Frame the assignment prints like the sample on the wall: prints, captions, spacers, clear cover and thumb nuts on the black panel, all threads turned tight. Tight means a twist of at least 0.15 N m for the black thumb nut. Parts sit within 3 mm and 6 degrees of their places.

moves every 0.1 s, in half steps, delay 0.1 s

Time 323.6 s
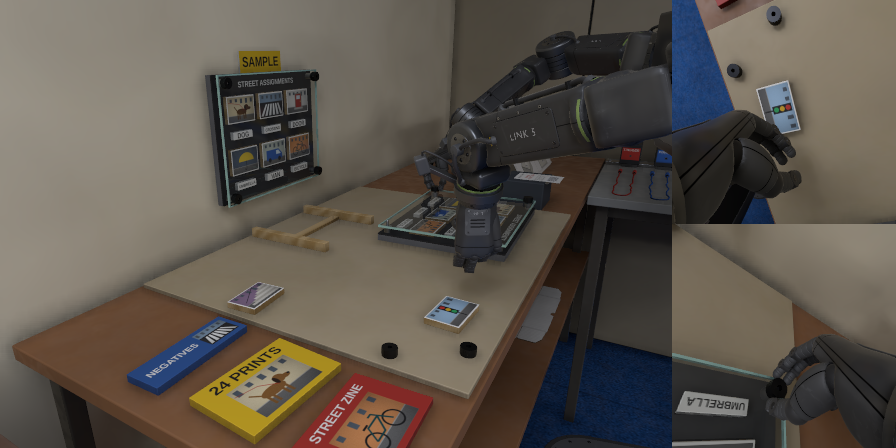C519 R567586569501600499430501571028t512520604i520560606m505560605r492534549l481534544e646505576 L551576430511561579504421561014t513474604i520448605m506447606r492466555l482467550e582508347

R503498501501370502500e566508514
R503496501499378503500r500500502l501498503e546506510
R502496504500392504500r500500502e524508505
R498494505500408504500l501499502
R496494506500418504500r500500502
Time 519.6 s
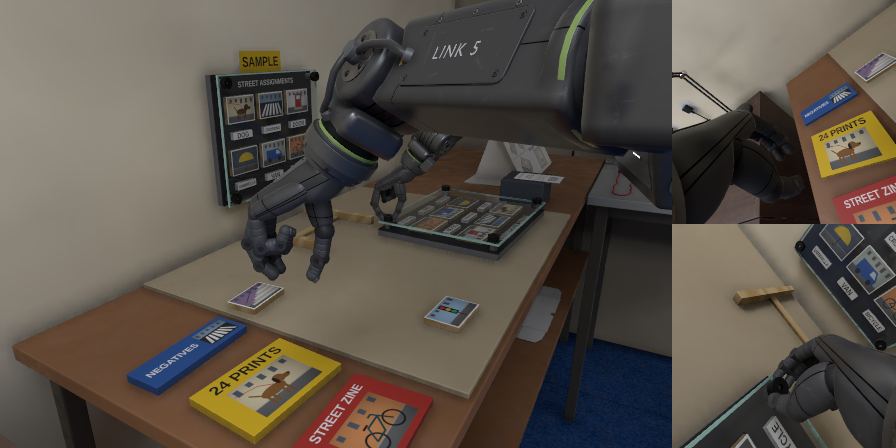C519 R530587509501600499408501540013t513528604i520554605m504553605r491535547l482535543e614511527 L492551358500600500596500470025t512480604i520442606m505441605r492466555l482467550e552503284

R500498500501588502500e438508488
R500498500501588502500
R502498499502586499500e424496482
R503498501502570499500t501517493i499489496m501491496e433490482
R503498501502544499500t501517494
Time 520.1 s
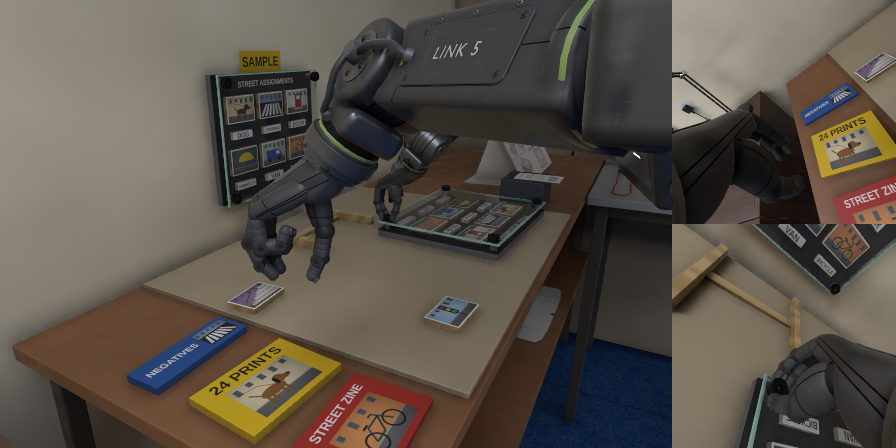C519 R530587509500600499448501586013t513527604i520553605m504553605r491536547l482535542e601511524 L492551358500600500596500470025t512480604i520442606m505441605r492466555l482467550e551503284

Rt501516494i498490496m500492496
Ri498491497
Rt502516494
hold
Rt502512496i498493498m500494498
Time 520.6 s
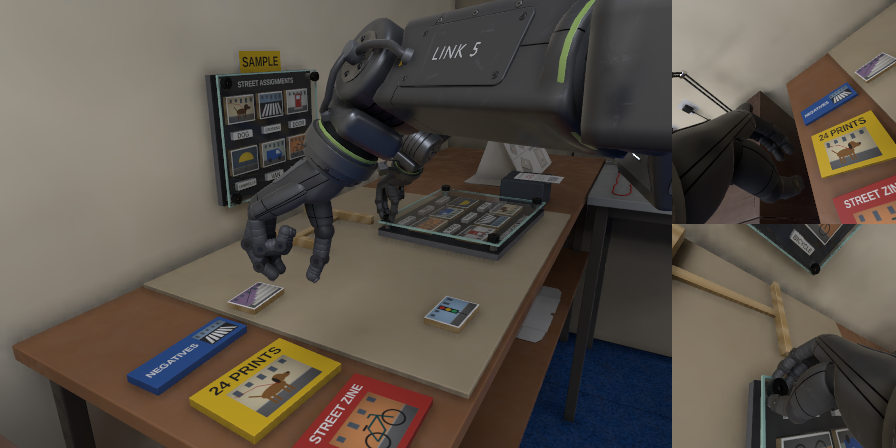C519 R530587509500600500461500592014t512526604i520554605m504553605r491536547l482535542e598511523 L492551358500600500596500470025t512480604i520442606m505441605r492466555l482467550e552503284

Rt500504499i499498499m500498499
Rt500499500i500501500m500501500
Rt500499500i500501500m500502500
Rt500498500i500502500m500502500
Rt500498500i500502500m500502500
Rt500497500i500503500m500503500
Ri500502500r500500501l500500501
Rt500498500r500498503l500499503
Rt500498500m501501500r500499502l501498503
R502498499500490500500t501496500i500503500m501504500r500499505l501499504
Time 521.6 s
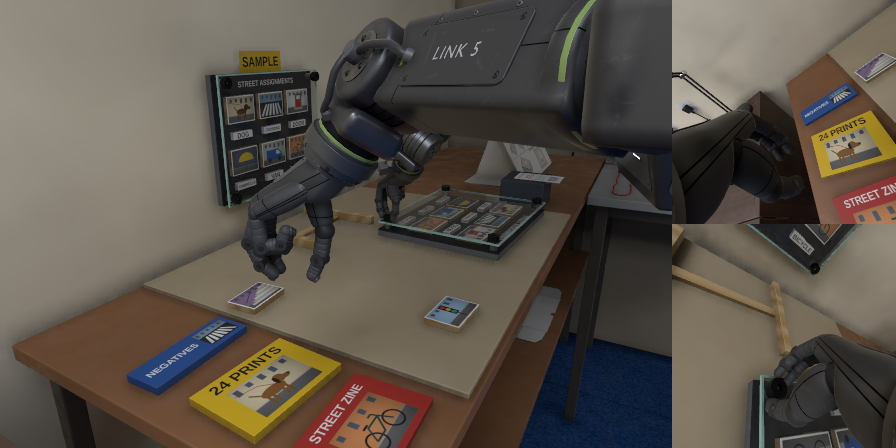C519 R530586509500600500461500592023t512522604i520558605m504557605r491535549l482534544e598511523 L492551358500600500596500470025t512480604i520442606m505441605r492466555l482467550e551503284

R502494499500454500500t501496500
R503492501498414501500l500500502
R503492501498382501500r500500502l500500501e587482522
R505494502499370503500i500501500l500500501e587482518
R504496500501368502500l500500501
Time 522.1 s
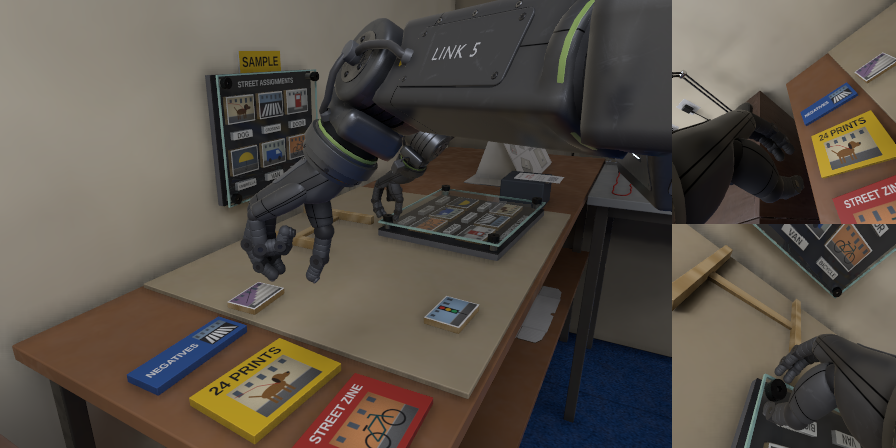C519 R530586509502600499424502565031t513518604i520561605m505561605r491535554l482533548e610508526 L492551358500600500595500470025t512480604i520442606m505441605r492466555l482467550e552503284

R504498500501372502500r500500501l500500501
R501498502499384503500l500500501e532492503
R499496503498398505500r500499501
R497494503498412505500
R497494503500420504500l501500501
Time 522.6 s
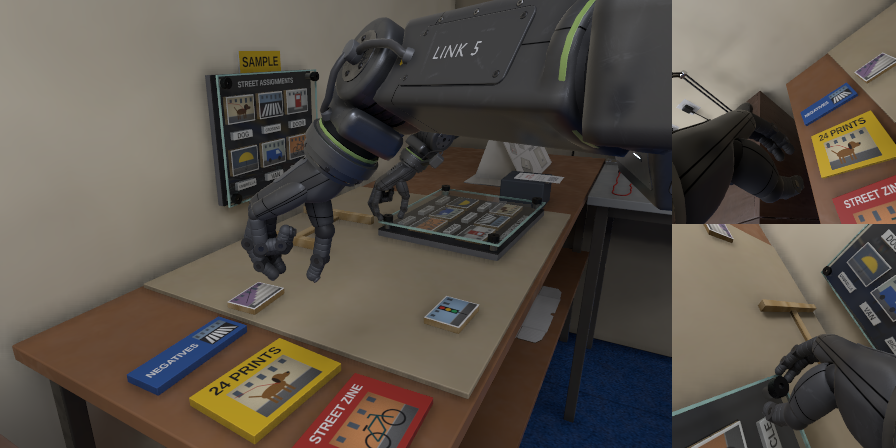C519 R531586509503600500401503487031t513518604i520562605m505561605r492534555l482533549e617506527 L492551358500600500596500470025t512480604i520442606m505441605r492466555l482467550e551503285

R497496503499414503500
R497496499499402503500
R498496496497384503500
R498496495497372503500t500501500i499498500m500498500
R499496494497366503500t500503500m500499500
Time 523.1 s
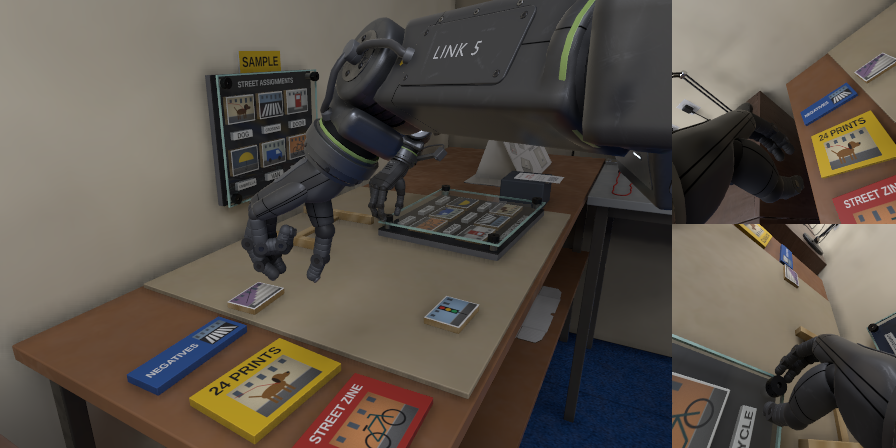C519 R530586510502600502430503429031t513518604i520562605m505561605r492534555l482533550e609511526 L492551358500600500596500470025t512480604i520442606m505441605r492466555l482467550e551503285

R499496494496366502500t501512498i499494499m500495499r500500498l500500499e396524468
R500496496496380502500t500500501i500501500m500501500r500501500l500499500
R500496496498394501500t500509498i500495499m500495499r500500499l500500499e402506463
R501498497500412500500t499496501i500502501m500501501r500500501l500500501e410480461
R502498499502440499500i500500501m500500501
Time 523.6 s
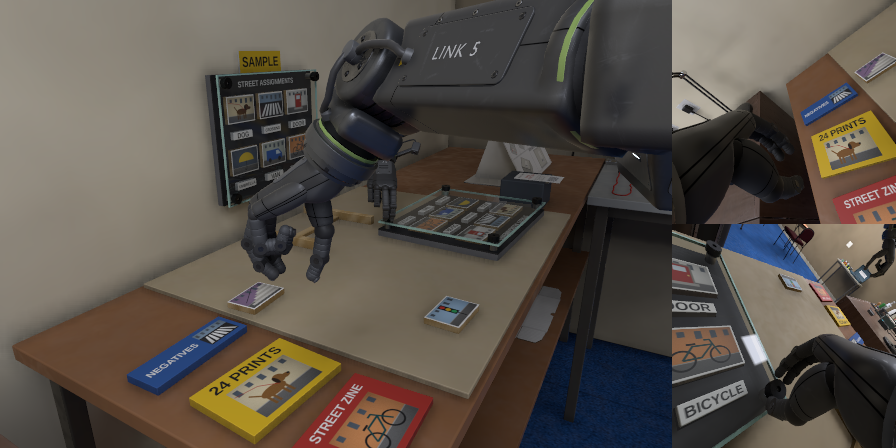C519 R530586509500600500507500400021t513524604i520557605m505557604r492534555l482533549e591513520 L492551358500600500596500470025t512480604i520442606m505441605r492466555l482467550e552503284

Rt499496501e456478480
hold
hold
hold
hold
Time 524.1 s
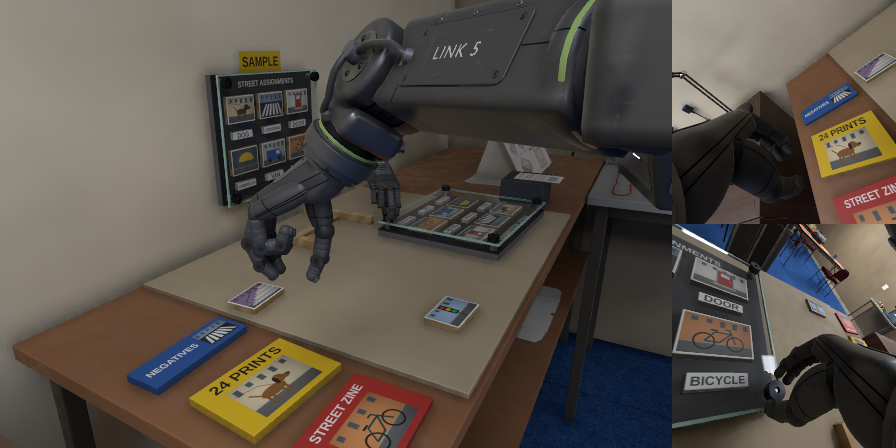C519 R529586509500600500526500403026t513520605i520558606m505558605r492534556l482533550e586510518 L492551358500600500596500470025t512480604i520442606m505441605r492466555l482467550e552503284

hold
R503502501
R503504501t500504500i500496500m500497500
R503506501t500506500i500494500m500495500
Rt500506500i500494500m500495500
Rt500503499i500497499m500498499
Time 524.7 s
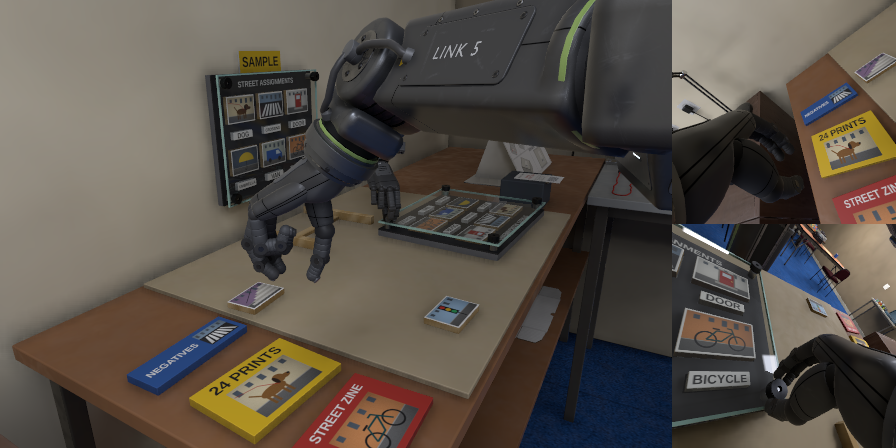C519 R530586509500600500526500403019t513524605i520555606m505555605r492534556l482533550e585511517 L492551358500600500596500470025t512480604i520442606m505441605r492466555l482467550e552503284

Rt501511497i499493498m500495498r500500498l500500498
Rt502521492i499489496m499491496
R502498499500502500500t503526489i498487495m499489495r500500497l501500498
R504498498500512500500t503522491m499491496l501501498
R504498498500526500500t503516494i498491497m500494497r500500498
R504498498500548500500t503515495r500500498l500500498
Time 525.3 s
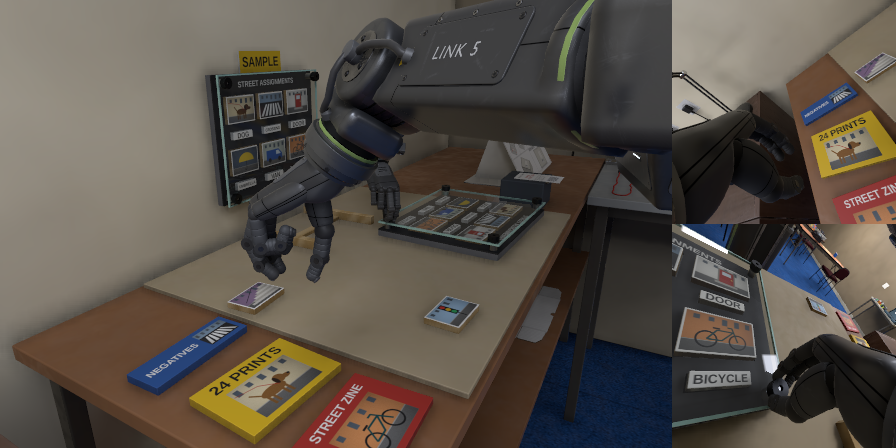C519 R530587509500600500523500403014t511527604i520553605m505553604r492534553l482534547e587511518 L492551358500600500595500470025t512480604i520442606m505441605r492466555l482467550e552503284

R502498499500566500500i499492497m500494498r500500498l500500498e550490524
R504498498500578500500r500500498
R502498499498584501500t506518494i499491497m500492497r500500498l500500498
R504498498498586501500t505514496i499493498m500494498r500500498
R502498499499588503500t506515495r500501498l500501498
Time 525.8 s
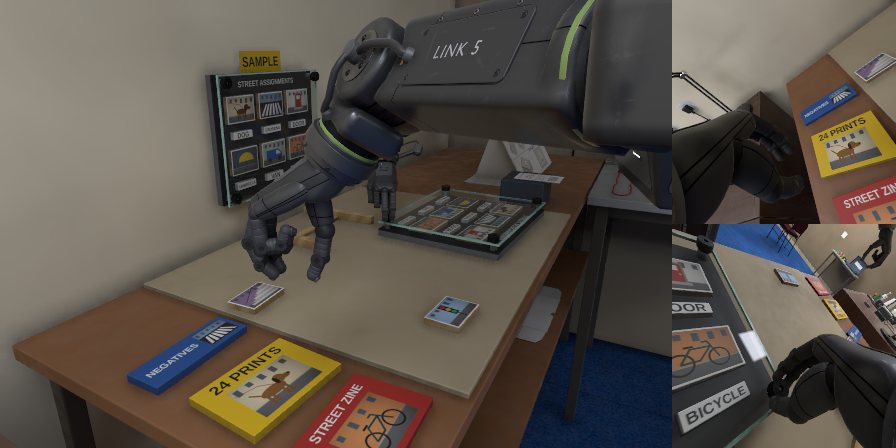C519 R530587509501600501476501403014t510526604i520552605m505553605r492534550l482534545e599509523 L492551358500600500596500470025t512480604i520442606m505441605r492466555l482467550e552503284

R502498499501588502500t507518494i498492498m499492497
R502498499499584503500t507519493i498492497m499490496
R500498500499560503500t506519493i498492497m499489495r500501499
hold
hold
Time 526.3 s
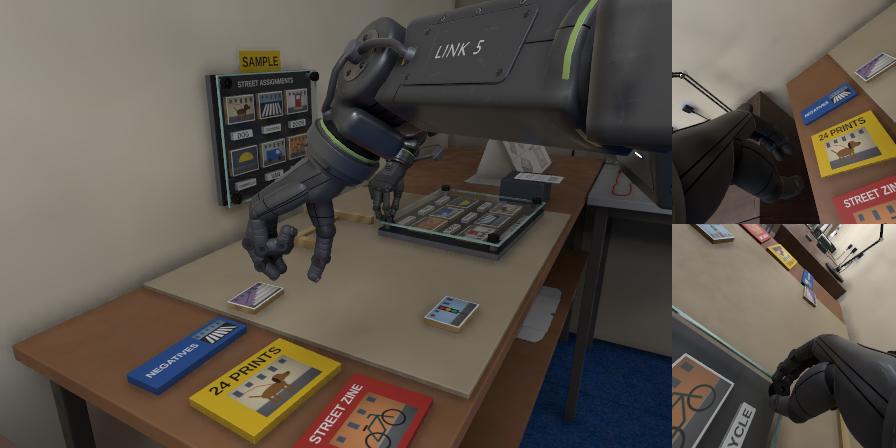C519 R530587509500600500429500429013t510527604i520550604m505555605r492535548l482535543e610507526 L492551358500600500596500470025t512480604i520442606m505441605r492466555l482467550e551503285

R499496503500504500500r499501499
hold
Rt507518493
hold
Rt504509497i499497499m500494498
Rt499500500i500499500m500499500
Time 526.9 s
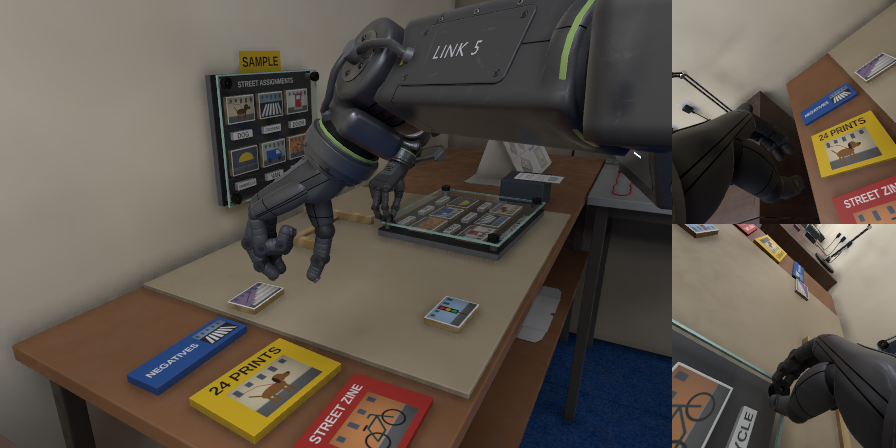C519 R530586509500600500427500432015t510526604i520551605m505556605r491536547l482535543e610507526 L492551358500600500596500470025t512480604i520442606m505441605r492466555l482467550e551503285

Rt500499500i500501500m500501500
Rt500499500i500502500m500502500
Rt501499500i500502500m500502500
Rt500498500i500502500m500503500
R502500499t500497500i499502500m500502500
Rm500500499
Ri499501499m500499500
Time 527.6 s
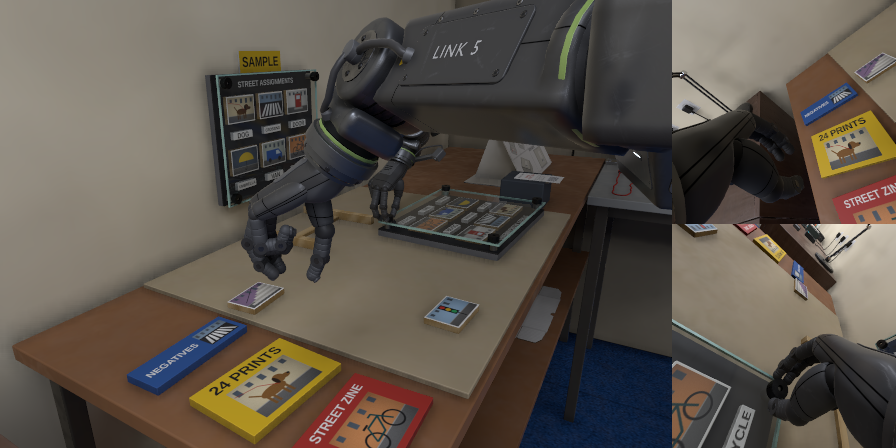C519 R530586509500600500427500432022t510522604i519556605m505558605r491536547l482535543e610507526 L492551358500600500596500470025t512480604i520442606m505441605r492466555l482467550e551503285

Ri500501499
R502498499i501500500
hold
Rt501499500i500501501r500500501l500499502
Rt502499501m500501500r500498505l500499503
Ri500502500r500499504l501498503
Rt501499500l501499504
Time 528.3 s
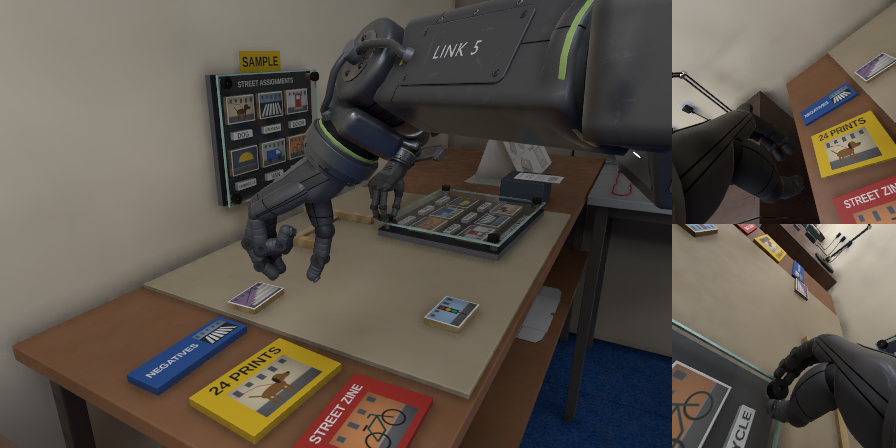C519 R530586509500600500427500432024t512521604i520557605m505558605r491534550l482533546e610507526 L492551358500600500596500470025t512480604i520442606m505441605r492466555l482467550e551503284

Rt501499500r501498503
Rr501498503l500500503
R500500500t501503500i500498500m500497500r500500504
Rt500505500i500496500m500495500
Rt500505500m500495500
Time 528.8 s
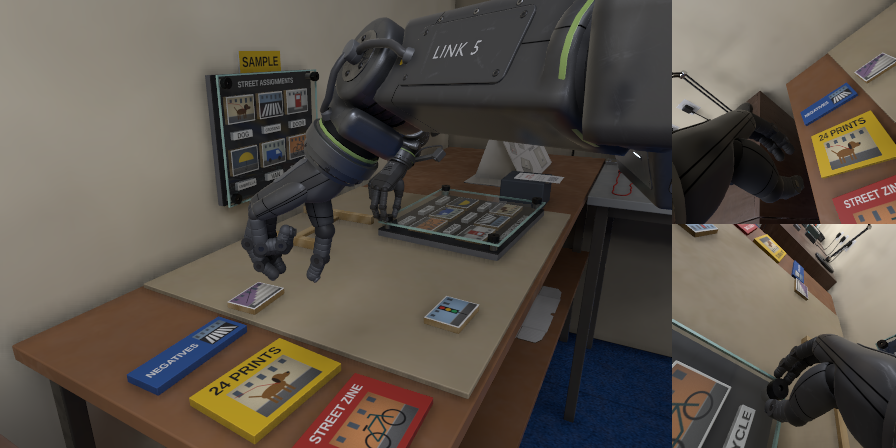C519 R530587509500600500427500431021t513523604i520556605m505556605r492534555l482533550e610507526 L492551358500600500596500470025t512480604i520442606m505441605r492466555l482467550e551503284

Rt500504500i500496500m500496500
Rt500504499i499499500m500498499
R502498499t502515495i499494498m500493497r500500498l501500499
Rt503524490i498489496m500488494l501500498
Rt503525489i498488496m500488494r500500497
R501498497500502500500t503526489i498487496m499486494l501500498
R501498497500512500500m499486494r500500498l500500498
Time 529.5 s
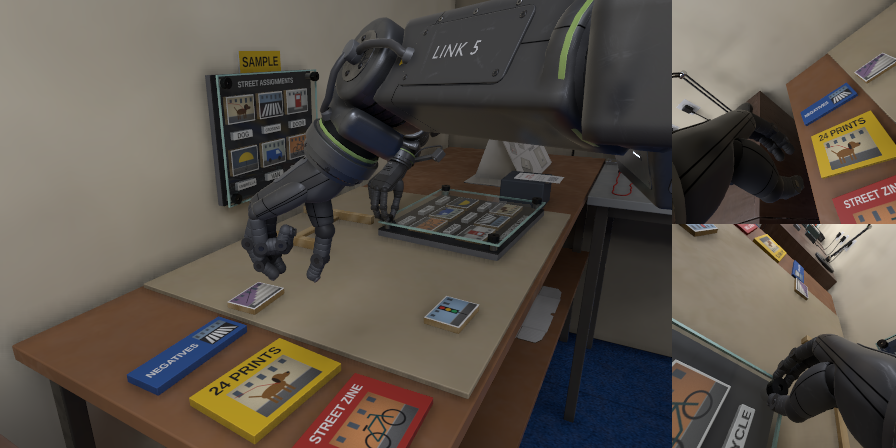C519 R530587509500600500427500431013t513527604i520553605m505553605r492534553l482533548e610507526 L492551358500600500596500470025t512480604i520442606m505441605r492466555l482467550e551503284

R501498497500526500500t503525489r500500498
R502498499500544500500t503523490i498490496m500489495r500500498l500500498e523496503
R502498499502556499500t503519492i498492497m501491496r500500498e528500503
R502498499500564500500t504516494i499493498m501492497r500500498l500501498
R500498500500566500500t505514495i499494498m500492497r500500498e523502503 Le496500502
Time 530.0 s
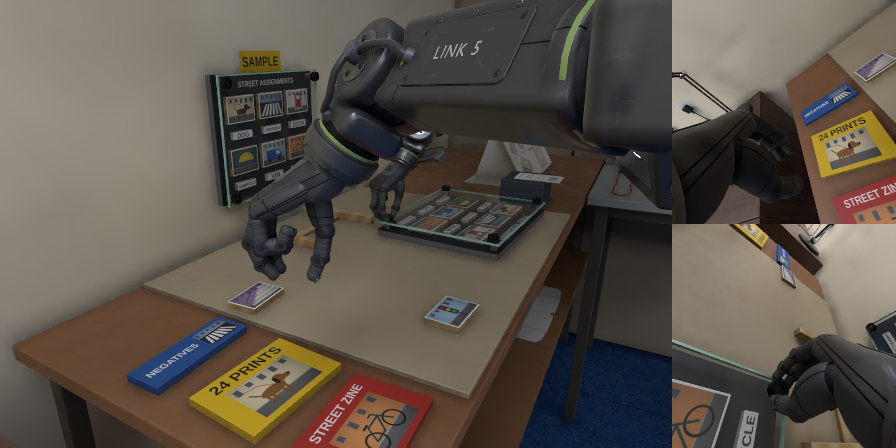C519 R530587509501600501413501451013t510527603i520553605m505553605r492534550l482533545e614506527 L492551358500600500596500470025t512480604i520442606m505441605r492466555l482467550e551503284

R501498497498568501500t506514496r500501498l500501498
R501498497499568503500t507508498i498496499m499494498
R501498497501570502500t508510498r500501499l500501499
R502498499501570502500t510512497i499496499m500493498r500501499
R502498499501572502500t511515495i499494498m500491496
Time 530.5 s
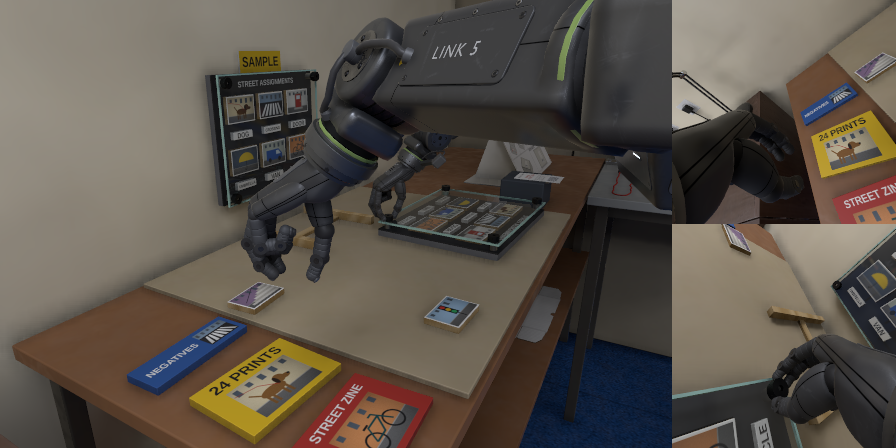C519 R530587509501600500400501495014t507527604i520552605m505554605r492535548l482535543e617508527 L492551358500600500596500470025t512480604i520442606m505441605r492466555l482467550e551503285

R502498499501570502500t511515495r500501499
R500498500501552502500t507511497i498495499m500492497
Rt507514495i498494498m499490496
Rt508515495
hold
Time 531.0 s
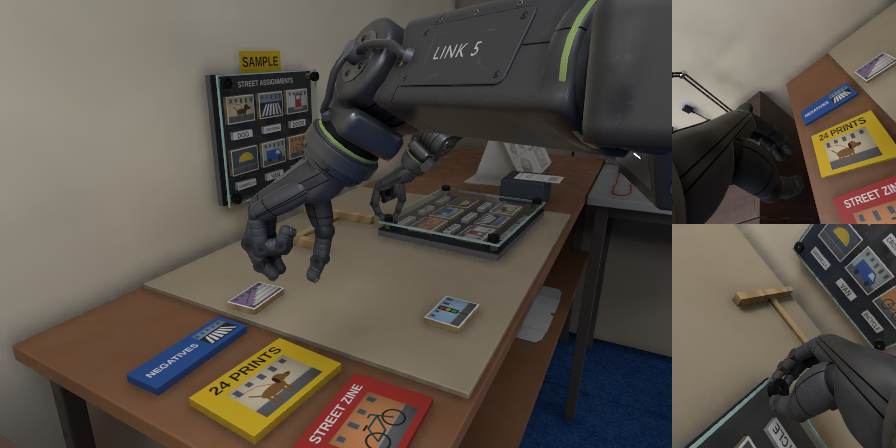C519 R530587509500600500405500531013t510527604i520552605m505554605r492536547l482535543e615510527 L492551358500600500596500470025t512480604i520442606m505441605r492466555l482467550e551503284

Rt509514495
hold
Rt505507498i499498499m500496498
Rt499500500i500500501m501500500
Rt500499500i500501500m500501500
Rt500499500i500502500m500502500
Rt501498500i500502500m499502500
Rt501498500i500503500m500503500
